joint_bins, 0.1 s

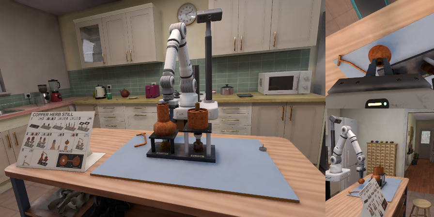R joints 9 21 131 0 28 10, 440 -63 134, 0 0 -100, 32 95 0, 19. Torso joints 583. Base. Camera 1360 196 402, -93 -30 -20, -29 95 -7

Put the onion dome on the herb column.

127 120 122 128 143 129 22 128 128 128 128
